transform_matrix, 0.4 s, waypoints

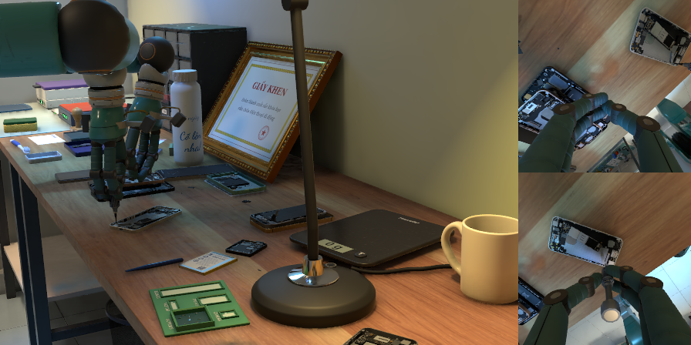R 470 -80 66, 0 0 -100, -61 -80 0, 4, tips 0 -11 145, 12 10 146, -12 11 146. L 552 70 52, -28 -13 -95, -70 -65 29, 0, tips 0 5 145, 12 -3 147, -12 -5 146. Base. Camera 172 -1256 391, 43 87 -25, 90 -45 -2
right matrix: 0.796 -0.606 0.005 0.470 -0.606 -0.796 -0.004 -0.080 0.006 0.000 -1.000 0.066; gripper: 0.004; thumb: 0.000 -0.011 0.145; index: 0.012 0.010 0.146; middle: -0.012 0.011 0.146
left matrix: 0.657 -0.699 -0.283 0.552 -0.748 -0.652 -0.126 0.070 -0.096 0.295 -0.951 0.052; gripper: 0.000; thumb: 0.000 0.005 0.145; index: 0.012 -0.003 0.147; middle: -0.012 -0.005 0.146
base: 0.000 0.000 0.000

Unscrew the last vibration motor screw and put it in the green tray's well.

right matrix: 0.796 -0.606 0.004 0.470 -0.606 -0.796 -0.005 -0.080 0.006 0.001 -1.000 0.068; gripper: 0.000; thumb: 0.000 0.010 0.134; index: 0.012 -0.005 0.139; middle: -0.012 -0.007 0.138
left matrix: 0.657 -0.699 -0.283 0.552 -0.748 -0.652 -0.127 0.070 -0.096 0.295 -0.951 0.052; thumb: 0.000 0.003 0.144; index: 0.012 -0.001 0.146; middle: -0.012 -0.004 0.145
